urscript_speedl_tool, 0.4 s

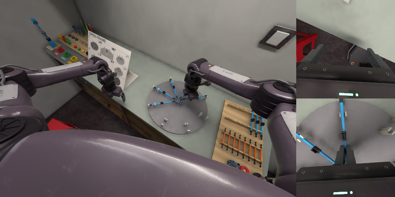R 285 650 384, 25 97 4, 16 0 -99, 5. L -220 656 386, 0 100 0, 96 0 -26, 110. Base. Camera 1484, 0 86 50, 100 0 0

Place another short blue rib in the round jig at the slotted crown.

speedl(in_tool([0.005, 0.002, 0.001, 0.00, 0.00, 0.00]), a=5) # right
rq_move(255) # right
speedl(in_tool([0.000, 0.000, 0.000, 0.00, 0.00, 0.00]), a=5) # left
rq_move(0) # left
set_base([0.000, 0.000, 0.000])
